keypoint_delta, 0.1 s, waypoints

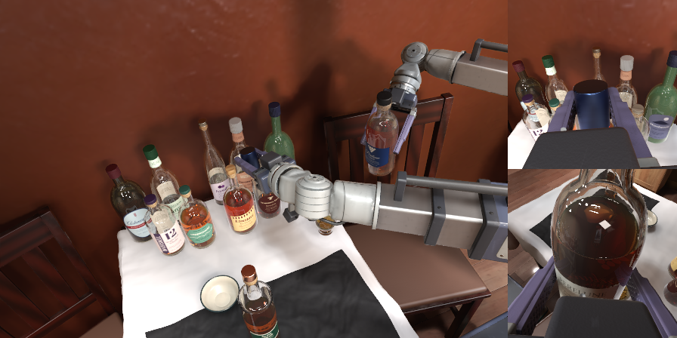R 240 588 686, -47 58 -66, -82 0 58, 71. L -81 514 599, -52 27 81, 84 -1 54, 35. Camera 922, -9 67 73, 99 13 0

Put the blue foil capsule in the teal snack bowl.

R501500499491498505507498493 L492500495478508486491507484
